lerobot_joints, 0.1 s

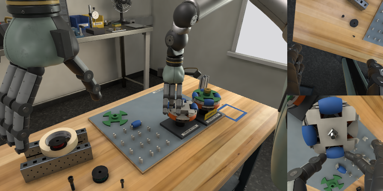R joints 125 37 -125 121 -62 19 50, 455 -171 132, -2 6 -100, -50 86 6, 35, tips 0 -26 144, 23 78 145, 0 27 147, -23 81 144. L joints -14 143 35 118 -69 49 -119, 430 279 338, 0 0 -100, 0 -100 0, 126, tips 0 76 145, 23 -74 147, 0 -74 147, -23 -74 147. Torso joints 676. Base. Camera 168 413 513, 51 -71 -49, -81 -58 0
{"right_j1.pos": 124.5, "right_j2.pos": 36.6, "right_j3.pos": -124.9, "right_j4.pos": 120.6, "right_j5.pos": -62.3, "right_j6.pos": 18.7, "right_j7.pos": 50.2, "right_grip.pos": 28, "right_thumb_x.pos": 0.0, "right_thumb_y.pos": -26.3, "right_thumb_z.pos": 144.0, "right_index_x.pos": 23.0, "right_index_y.pos": 78.5, "right_index_z.pos": 145.2, "right_middle_x.pos": 0.0, "right_middle_y.pos": 26.8, "right_middle_z.pos": 147.4, "right_ring_x.pos": -23.0, "right_ring_y.pos": 80.7, "right_ring_z.pos": 144.4, "left_j1.pos": -13.7, "left_j2.pos": 142.9, "left_j3.pos": 34.9, "left_j4.pos": 117.5, "left_j5.pos": -69.3, "left_j6.pos": 48.8, "left_j7.pos": -119.5, "left_grip.pos": 100, "left_thumb_x.pos": 0.0, "left_thumb_y.pos": 75.7, "left_thumb_z.pos": 144.9, "left_index_x.pos": 23.0, "left_index_y.pos": -74.1, "left_index_z.pos": 146.5, "left_middle_x.pos": 0.0, "left_middle_y.pos": -74.1, "left_middle_z.pos": 146.5, "left_ring_x.pos": -23.0, "left_ring_y.pos": -74.1, "left_ring_z.pos": 146.5, "t1.pos": 676.1, "forward.pos": 0.0, "left.pos": 0.0, "turn_left.pos": 0.0}

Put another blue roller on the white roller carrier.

{"right_j1.pos": 125.5, "right_j2.pos": 35.7, "right_j3.pos": -123.3, "right_j4.pos": 119.2, "right_j5.pos": -63.6, "right_j6.pos": 21.0, "right_j7.pos": 52.4, "right_grip.pos": 31, "right_thumb_x.pos": 0.0, "right_thumb_y.pos": -28.6, "right_thumb_z.pos": 144.1, "right_index_x.pos": 23.0, "right_index_y.pos": 82.9, "right_index_z.pos": 142.7, "right_middle_x.pos": 0.0, "right_middle_y.pos": 29.3, "right_middle_z.pos": 146.9, "right_ring_x.pos": -23.0, "right_ring_y.pos": 84.5, "right_ring_z.pos": 142.0, "left_j1.pos": -13.7, "left_j2.pos": 142.9, "left_j3.pos": 34.9, "left_j4.pos": 117.5, "left_j5.pos": -69.3, "left_j6.pos": 48.8, "left_j7.pos": -119.5, "left_grip.pos": 100, "left_thumb_x.pos": 0.0, "left_thumb_y.pos": 75.7, "left_thumb_z.pos": 144.9, "left_index_x.pos": 23.0, "left_index_y.pos": -74.1, "left_index_z.pos": 146.5, "left_middle_x.pos": 0.0, "left_middle_y.pos": -74.1, "left_middle_z.pos": 146.5, "left_ring_x.pos": -23.0, "left_ring_y.pos": -74.1, "left_ring_z.pos": 146.5, "t1.pos": 676.1, "forward.pos": 0.0, "left.pos": 0.0, "turn_left.pos": 0.0}
